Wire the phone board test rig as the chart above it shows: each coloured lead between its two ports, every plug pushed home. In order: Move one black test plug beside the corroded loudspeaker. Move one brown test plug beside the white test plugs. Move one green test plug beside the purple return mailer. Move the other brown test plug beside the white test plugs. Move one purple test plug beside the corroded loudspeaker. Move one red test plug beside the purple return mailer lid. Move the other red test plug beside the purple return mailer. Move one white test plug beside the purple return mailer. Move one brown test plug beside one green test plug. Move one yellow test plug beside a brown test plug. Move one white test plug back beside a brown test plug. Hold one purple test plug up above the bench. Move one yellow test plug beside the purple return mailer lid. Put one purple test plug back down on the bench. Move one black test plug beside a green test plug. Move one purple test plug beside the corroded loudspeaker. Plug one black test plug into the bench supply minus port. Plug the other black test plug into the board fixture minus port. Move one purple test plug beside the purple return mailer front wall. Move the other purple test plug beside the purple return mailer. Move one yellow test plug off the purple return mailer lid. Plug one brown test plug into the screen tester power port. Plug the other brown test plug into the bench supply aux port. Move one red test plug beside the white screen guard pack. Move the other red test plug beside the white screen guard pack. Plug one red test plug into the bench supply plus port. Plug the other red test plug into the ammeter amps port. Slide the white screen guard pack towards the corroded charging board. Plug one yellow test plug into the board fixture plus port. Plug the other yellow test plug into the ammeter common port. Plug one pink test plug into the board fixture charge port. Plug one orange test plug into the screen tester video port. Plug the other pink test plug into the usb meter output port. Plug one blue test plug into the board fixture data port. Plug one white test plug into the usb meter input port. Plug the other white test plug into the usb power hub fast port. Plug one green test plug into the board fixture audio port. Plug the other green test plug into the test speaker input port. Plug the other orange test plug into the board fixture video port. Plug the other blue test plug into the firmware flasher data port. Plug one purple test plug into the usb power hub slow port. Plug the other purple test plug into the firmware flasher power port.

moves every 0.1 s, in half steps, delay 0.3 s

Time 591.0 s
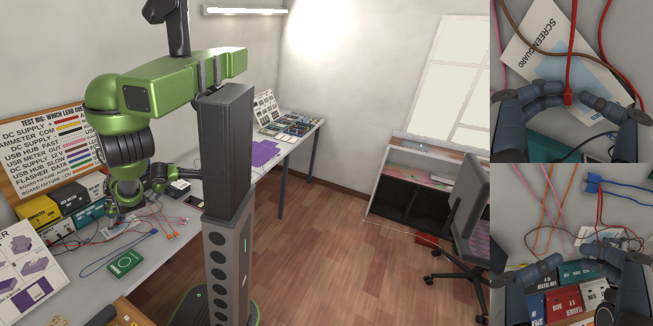C530 R391712510453588502460480411022t500480630i512519631m488519630e492667516 L346741495497600503495503400019t500518628i512482631m488483630e396657445

Lt500498502m500505500
Lt500502502i500500501m500500499
Lt500499500i500501499m500502498
Lt500496498i500504498m500504497
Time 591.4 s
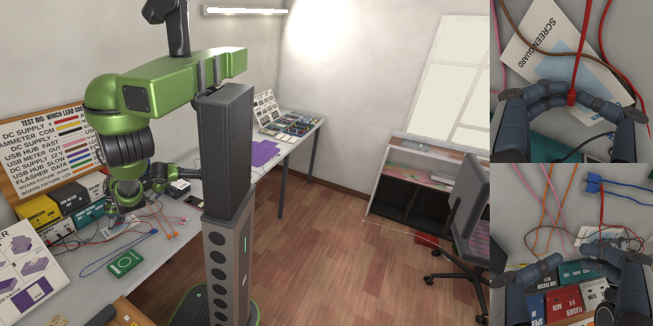C530 R390712510453588502460480411022t500480630i512519631m488519630e492667516 L346741496497600504495503400009t500514627i512488630m488488631e396658445

Lt500495498i500504498m500505497
hold
hold
hold
